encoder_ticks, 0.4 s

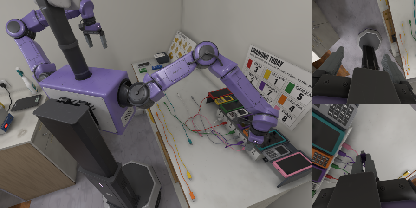R joints 128 42 -73 88 69 -61 3, 147 -726 144, 0 -1 -100, -99 16 0, 11. L joints 156 43 60 107 97 120 -167, 388 172 488, 0 0 -100, 0 -100 0, 94. Torso joints 834. Base. Camera -364 -493 828, 68 30 -67, 33 -94 -9
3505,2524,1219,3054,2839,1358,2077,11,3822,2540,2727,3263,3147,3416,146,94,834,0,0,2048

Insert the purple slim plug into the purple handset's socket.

3500,2436,1287,3107,2808,1390,1916,0,3822,2540,2727,3263,3147,3416,146,94,834,0,0,2048
